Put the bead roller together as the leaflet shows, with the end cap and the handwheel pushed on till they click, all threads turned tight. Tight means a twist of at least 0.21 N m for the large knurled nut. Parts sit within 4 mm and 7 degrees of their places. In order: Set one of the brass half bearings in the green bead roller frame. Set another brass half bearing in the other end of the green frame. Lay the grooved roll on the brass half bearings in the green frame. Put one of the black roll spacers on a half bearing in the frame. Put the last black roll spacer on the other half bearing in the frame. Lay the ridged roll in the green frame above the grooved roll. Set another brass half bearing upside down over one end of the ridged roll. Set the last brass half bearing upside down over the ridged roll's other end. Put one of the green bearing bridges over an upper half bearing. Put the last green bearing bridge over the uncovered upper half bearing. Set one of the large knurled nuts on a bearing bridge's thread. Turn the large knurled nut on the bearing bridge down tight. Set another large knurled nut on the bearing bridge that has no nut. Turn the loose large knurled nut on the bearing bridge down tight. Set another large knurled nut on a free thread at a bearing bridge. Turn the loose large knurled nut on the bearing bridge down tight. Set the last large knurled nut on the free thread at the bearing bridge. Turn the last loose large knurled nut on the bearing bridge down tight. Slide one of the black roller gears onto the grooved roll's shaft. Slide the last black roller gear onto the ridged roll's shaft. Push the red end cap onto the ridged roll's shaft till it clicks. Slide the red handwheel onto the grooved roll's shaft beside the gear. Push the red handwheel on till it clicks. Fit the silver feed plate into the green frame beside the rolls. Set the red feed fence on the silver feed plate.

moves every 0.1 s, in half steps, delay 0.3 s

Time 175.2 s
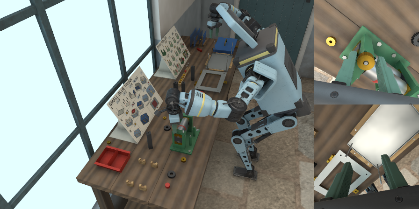C538 R600709715500600500584500554050e662686749 L507734491499600501496499600034e582701485

L500500500500386500500e504496501
L500500500500384500500
L500500500502386500500
L500500500502386500500
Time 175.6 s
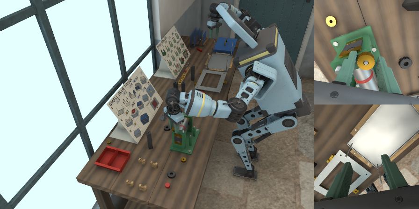C538 R600709715500600500584500554050e662686749 L507735491499600501428499569034e582701485

L500500500500386500500
L500500500500384500500
L500500500500386500500
Re500500498 L500500500502386500500e502494498
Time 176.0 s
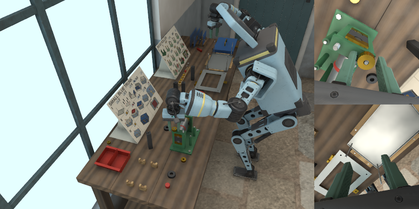C538 R600709715500600500584500554050e662686749 L507734491498600501400498491034e582702485

L500500500502386500500
L500498500502384500500
L500500500500384498500
L500500500500384500500
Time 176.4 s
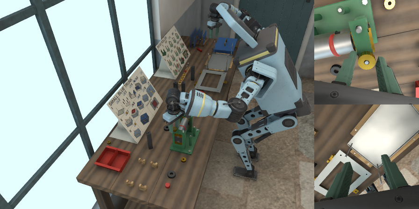C538 R600709715500600500584500554050e662686749 L507734491498600501441500419034e582701484

L500502500500386500500
L500500500502386500500
L500500500502386500500
L500500500500386500500
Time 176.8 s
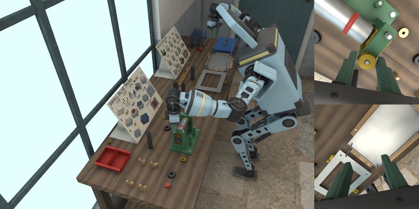C538 R600709715500600500584500554050e662685749 L507734491498600500513501401034e582701485

L500500500500386500500e502494500
Re498506502 L500500502500386500500
L500500502502384500500
L500500500502386500500
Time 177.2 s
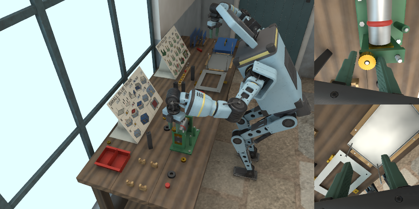C538 R600709715500600500584500554050e662686749 L507734491499600500583501444034e582702485

Re500498498 L500500500500386500500e502494498
L500500498500384500500
L500498500500386500500
L500502500500400500500
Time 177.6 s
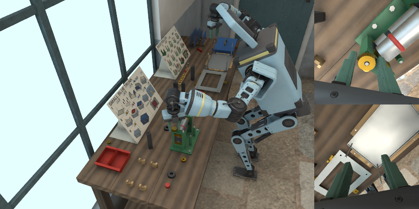C538 R600709715500600500584500554050e662686749 L507734491499600501597501526034e582702485

L500502500500442500500
L500500500500480500482
hold
hold
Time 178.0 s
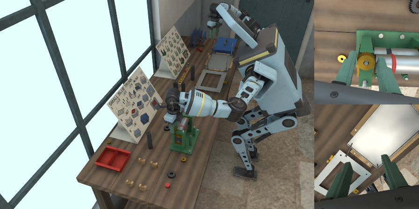C538 R600709715500600500584500554050e662686749 L507734491499600500547500588034e582701485

hold
L500500500500516500500
L500500500500558500500
L500500500500594500500
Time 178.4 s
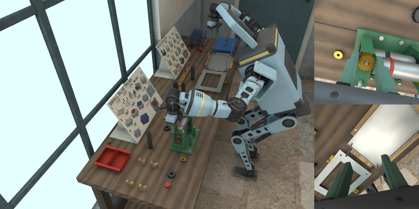C538 R600709715500600500584500554050e662686749 L507735491499600500539500592027e582701485

L500500500500610500500
L500500500500614500500
L500500500500614500500e502496500
L500500500500614500500
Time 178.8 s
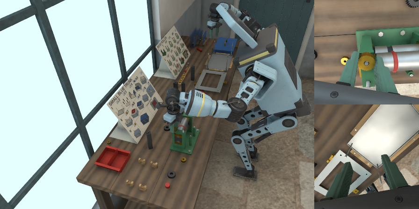C538 R601709715500600500584500554050e662686749 L507735491499600500578500563027e582702485

L498500500500614500500
L498500500498612500500
L498500500500612502500
L498500500500614500500
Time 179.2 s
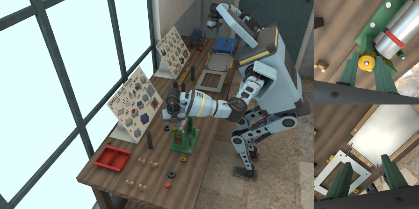C538 R601709715500600500584500554050e662686749 L507735491499600501598501483027e582701485

L498500500500614502500
Re500500498 L498500500500614502500e502494498
L498500502500614502500
L498500502500608502500
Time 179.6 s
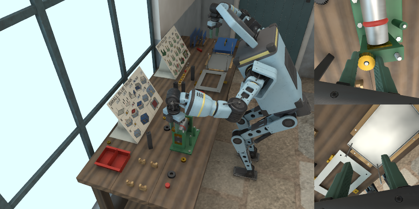C538 R601709715500600500584500554050e662686749 L508735491499600501553501415027e582702485

L498500502500578502500
L498500502500552502500
L498500502500540502500
L498500502500538502500
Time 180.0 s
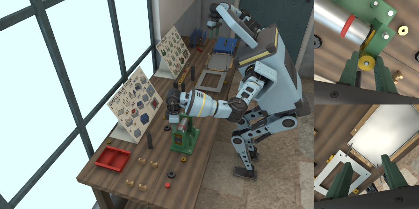C538 R601709715500600500584500554050e662686749 L508735491499600501477500403027e582701484

L498500502500538500500
L498500502500546500500
L498500502500574502500
L498500502500590502500
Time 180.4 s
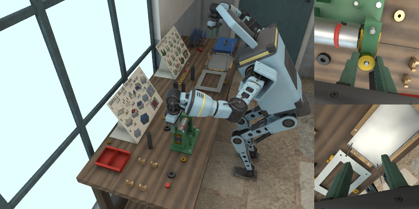C538 R601709715500600500584500554050e662686749 L508735491499600501449500414027e582702484

L498500502500570502500
L498500502500542502500
L498500502500528502500
L498500502500526502500
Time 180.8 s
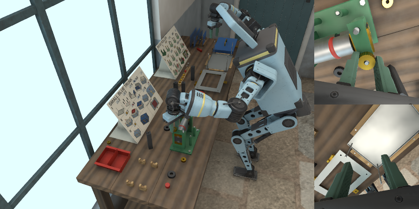C538 R601709715500600500584500554050e662686749 L507735491499600501413500451026e582702485

L500500502500526500500
L498500502500532500500
L498500502500552502500e502496500
L498500502500562502500
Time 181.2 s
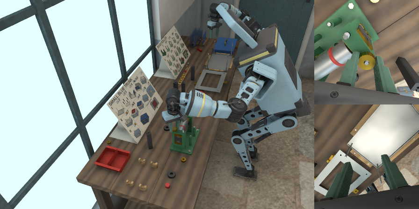C538 R601709715500600500584500554050e662686749 L507735491499600501404499471026e582702485

L498500502500552502500
L498500502500536502500
L498500502500528502500
L498500502500526502500
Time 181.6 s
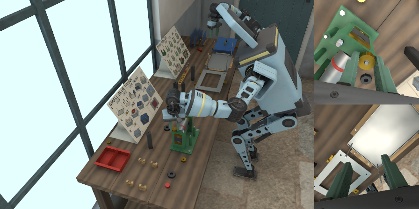C538 R601709715500600500584500554050e662686749 L507735491499600501400499508026e582701485

L498500502500526502500
L498500502500526502500
L500500500500494500500
hold
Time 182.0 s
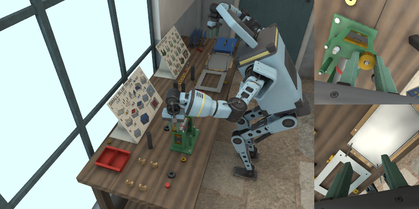C538 R601709715500600500584500554050e662686749 L507735491499600501404499528026e582701485

hold
hold
hold
L498500500500534502500
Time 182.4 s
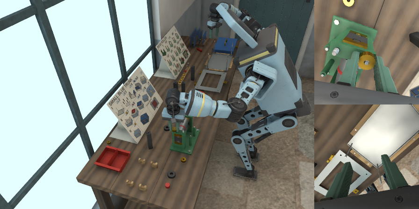C538 R601709715500600500584500554050e662686749 L507735491499600501404499529026e582702485

L498500502500570502500
L498500502500584502500
L498500502500580502500
L498500500500552502500
hold
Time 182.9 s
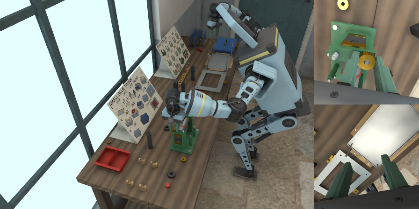C538 R601709715500600500584500554050e662686749 L507735491500600501418499557026e582702485

hold
hold
Re506492499
Re511480496
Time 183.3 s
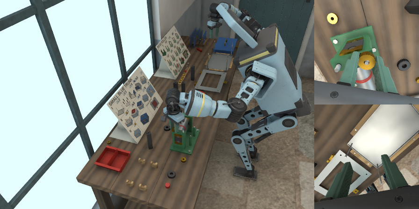C538 R601709715500600500584500554050e662686749 L507735491499600501438499579026e582702485

Re515474495
Re518470493
Re520466492
Re516468491
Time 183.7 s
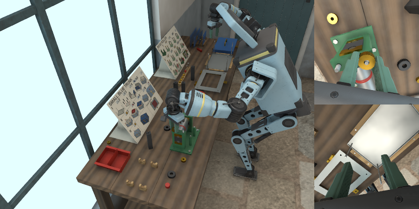C538 R601709715500600500584500554050e664682748 L507735491499600501439499579026e582702485

Re514470491
Re515470489
Re512474490
hold
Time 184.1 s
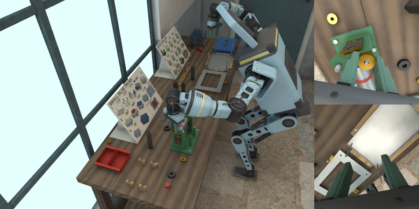C538 R601709715500600500584500554050e668675746 L507735491499600501439499579026e582702485

hold
hold
L498500502500500502516
hold
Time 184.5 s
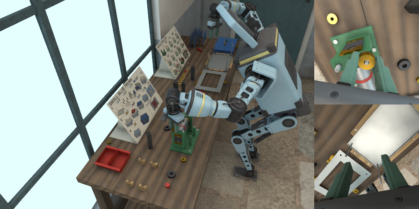C538 R601709715500600500584500554050e669672745 L507735491499600501439499579026e582702485

L498500500
hold
R490506500499490504500 L502488500
R467520500499472514500e490528510 L503466505
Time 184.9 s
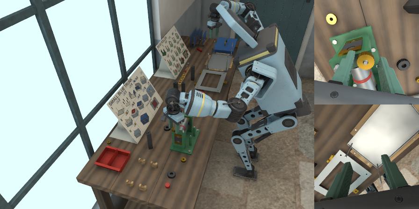C538 R600709715500600500584500554050e669672745 L507735491499600501439499579042e582702485

R451530500501452525500e484554519 L512452523500502500500
R445534501504438531500e489564522 L533454551500506500500
R445532501507430536500 L552466578500510500500
R447530498513430539500 L563482592500512498500
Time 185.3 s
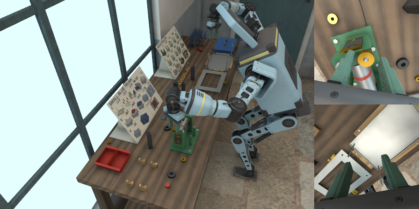C538 R597711715496600499579504561050e668674746 L507731491498600501439498579042e581701485

R445528497516430540500 L567490601500514498500
R443530499520432541500 L567494603500514498500
R445530501521440537500 L569496606501514496500
R453526501519456528500 L569496604501514496500
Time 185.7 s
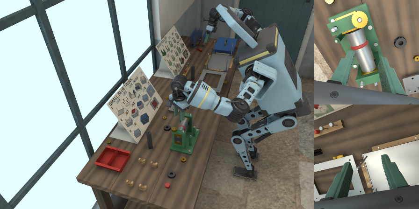C538 R584719715468595496531514594050e668688750 L519724509498600500445499584042e585702482

R467518500515472519500e500512500 L567496601500514498500e488486508
R486510499e502500500 L564496598500512498500e483480515
R496502499 L556496587502510498500
R500500500500500500500 L542498566502506498500
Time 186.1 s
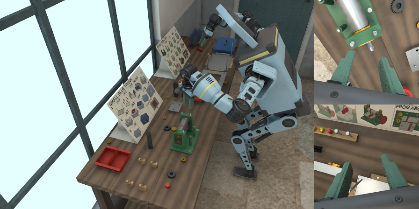C538 R573725715449586493490502599050e669693752 L534722531499600500455500589042e584701483

L527498540
L513500519500502498500
hold
hold
